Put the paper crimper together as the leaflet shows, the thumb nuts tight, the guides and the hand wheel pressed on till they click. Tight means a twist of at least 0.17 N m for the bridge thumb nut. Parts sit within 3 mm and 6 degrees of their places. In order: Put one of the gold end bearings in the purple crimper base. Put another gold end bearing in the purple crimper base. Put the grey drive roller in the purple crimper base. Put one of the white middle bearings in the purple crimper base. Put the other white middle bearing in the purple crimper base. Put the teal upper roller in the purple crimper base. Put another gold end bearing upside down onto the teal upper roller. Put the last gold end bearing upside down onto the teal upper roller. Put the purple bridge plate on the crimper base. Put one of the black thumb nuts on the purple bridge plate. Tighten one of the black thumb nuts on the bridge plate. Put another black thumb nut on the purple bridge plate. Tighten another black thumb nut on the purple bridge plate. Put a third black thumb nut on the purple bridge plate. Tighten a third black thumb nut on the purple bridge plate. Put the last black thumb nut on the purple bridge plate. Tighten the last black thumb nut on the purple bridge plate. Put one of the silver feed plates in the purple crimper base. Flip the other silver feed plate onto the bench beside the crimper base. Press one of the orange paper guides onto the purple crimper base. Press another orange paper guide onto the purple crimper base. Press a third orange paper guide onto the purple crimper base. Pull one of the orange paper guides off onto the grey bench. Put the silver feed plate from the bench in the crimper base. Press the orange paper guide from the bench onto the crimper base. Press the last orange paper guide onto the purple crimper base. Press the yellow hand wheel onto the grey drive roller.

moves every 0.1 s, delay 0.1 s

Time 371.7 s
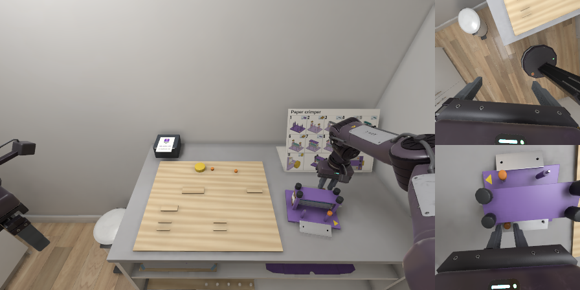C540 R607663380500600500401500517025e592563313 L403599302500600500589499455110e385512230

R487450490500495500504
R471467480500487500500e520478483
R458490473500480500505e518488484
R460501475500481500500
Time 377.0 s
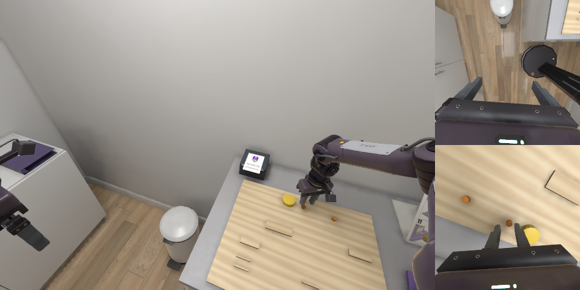C540 R588675370500600500401500485030e599561309 L403599302500600500589499455110e385512231

R496512499
R497514499
R499512498
R499507498500501500500
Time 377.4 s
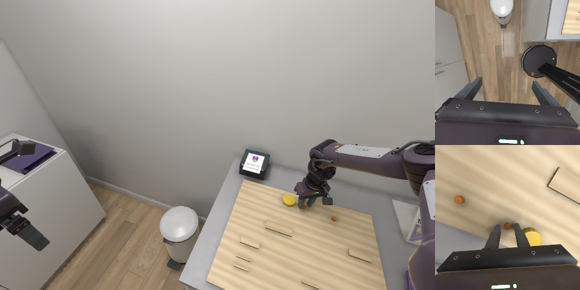C540 R587680370500600500401500485030e597564310 L403599302500600500589499455110e385512231

hold
hold
R500498499500500500479
R500498499
hold
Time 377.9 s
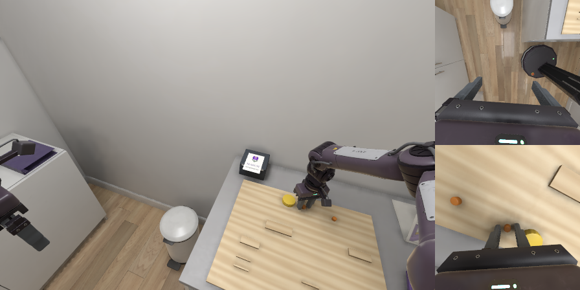C540 R587681370500600500401500485030e596565311 L403599302500600500589499455110e385512231

hold
hold
hold
R500499498500500500494
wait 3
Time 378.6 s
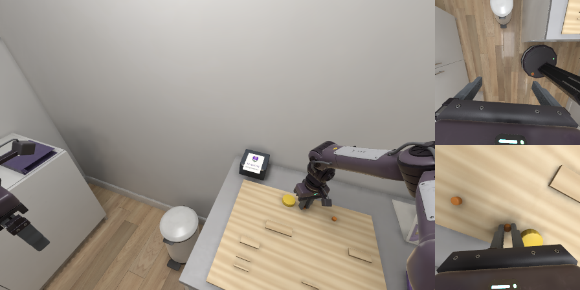C540 R587681370500600500401500485015e596565311 L403599302500600500589499455110e385512231

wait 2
R499485499
R499469499
R500453499
R501444497e513473490
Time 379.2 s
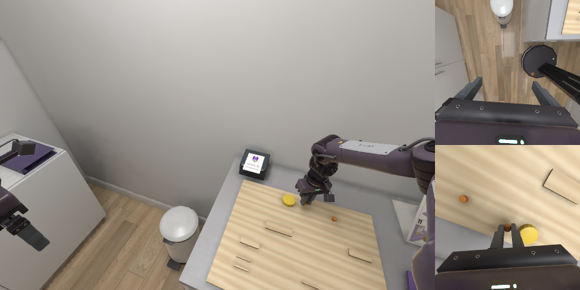C540 R587672370500600500401500485015e599562309 L403599302500600500589499455110e385512230

R504442490500503499500e517477484
R510448481499507499500e523485477
R520467466499515500500e527494467
R526485455499521500500
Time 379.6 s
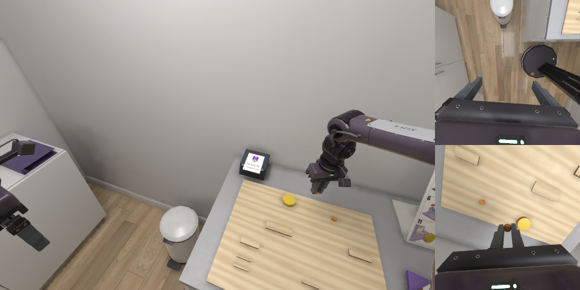C540 R591649365500600501400500493015e608552300 L403599302501600500589499455110e385512231

R524496459499520500500
R517499471499514500500
R507500485500507500500
hold
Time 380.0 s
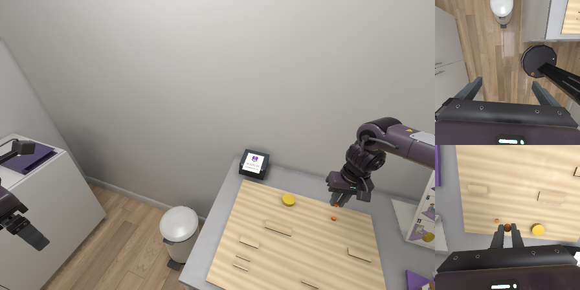C540 R599648350500600500402500519015e618555285 L403599302500600500589500455110e384512232

hold
hold
R501499498
hold
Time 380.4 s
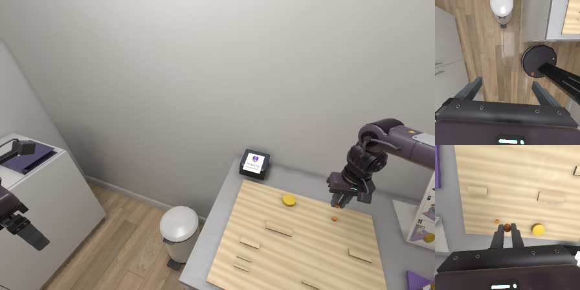C540 R599648350500600500402500519015e620555283 L403599302500600499589499455110e385512231

B499498496
B496494484
B492488467
B489482451
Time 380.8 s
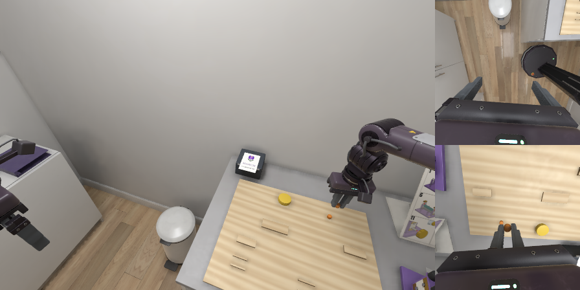C540 R600647350500600500402501519015e619555284 L404599302501600500589499455110e385512229

B486478441
B484476435
B484476435
B486478441
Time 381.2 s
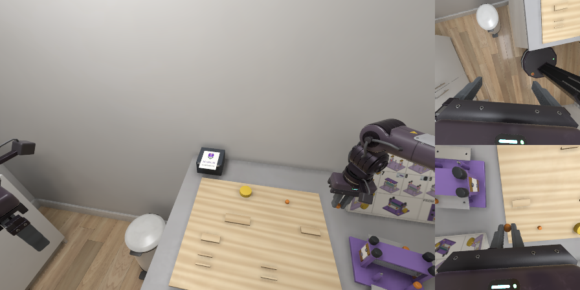C540 R600648349500600500402500519015e616555285 L403599302500600500589500455110e382512227

B488482452
B492488466
B496494483
hold
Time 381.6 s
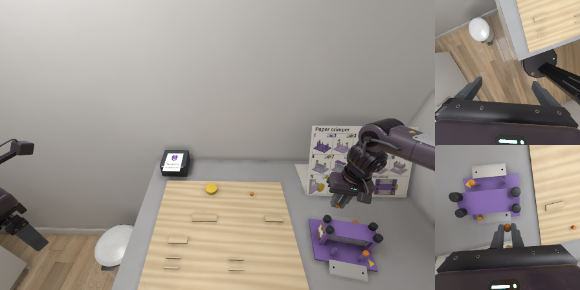C540 R598648350499600500402499519015e617555284 L402599302500600500589500455110e382512230

R497498499499500499500
hold
hold
hold
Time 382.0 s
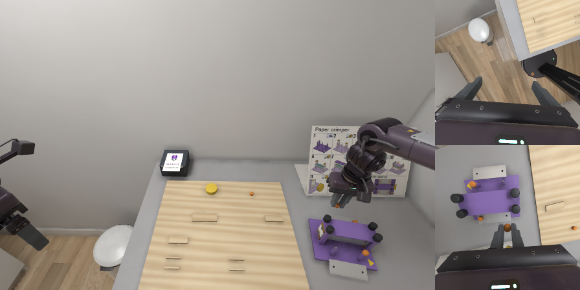C540 R600647350501600499402501519015e620555283 L403599302501600499589499455110e385512231

R502500498
hold
hold
hold
